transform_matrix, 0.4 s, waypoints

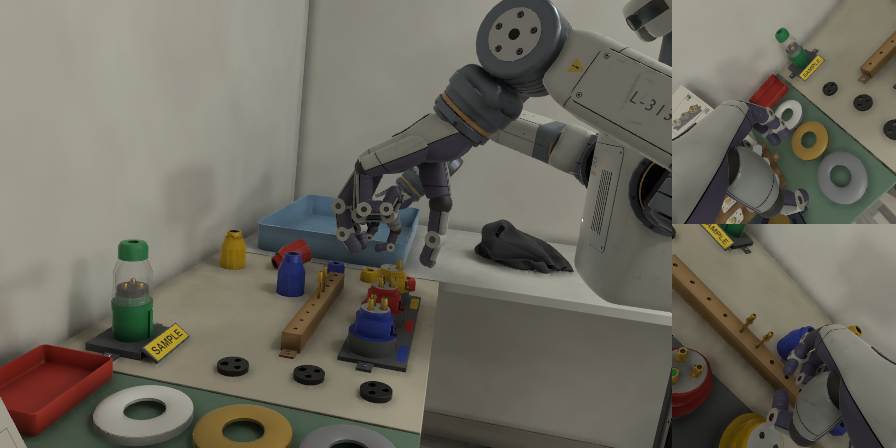R 496 -113 889, 6 2 -100, 97 23 6, 9, tips 18 30 106, 18 64 108, 6 43 74, -10 39 65, -21 40 59. L 415 386 1033, 0 0 -100, -97 26 0, 60, tips 15 -9 125, 24 -84 126, 6 -84 126, -10 -40 66, -22 -39 59. Camera 374 938 1171, 17 -96 -21, -98 -20 9
right matrix: -0.232 0.971 0.057 0.496 0.973 0.231 0.020 -0.113 0.006 0.060 -0.998 0.889; gripper: 0.009; thumb: 0.018 0.030 0.106; index: 0.018 0.064 0.108; middle: 0.006 0.043 0.074; ring: -0.010 0.039 0.065; little: -0.021 0.040 0.059
left matrix: -0.256 -0.967 0.000 0.415 -0.967 0.256 0.000 0.386 0.000 0.000 -1.000 1.033; gripper: 0.060; thumb: 0.015 -0.009 0.125; index: 0.024 -0.084 0.126; middle: 0.006 -0.084 0.126; ring: -0.010 -0.040 0.066; little: -0.022 -0.039 0.059

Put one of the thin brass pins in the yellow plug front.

right matrix: -0.322 0.945 0.060 0.564 0.947 0.322 0.024 -0.072 0.003 0.064 -0.998 0.875; ring: -0.010 0.040 0.066; little: -0.021 0.039 0.060
left matrix: -0.256 -0.967 0.001 0.415 -0.967 0.256 -0.001 0.386 0.001 -0.001 -1.000 1.034; gripper: 0.059; thumb: 0.015 -0.010 0.125; index: 0.023 -0.084 0.125
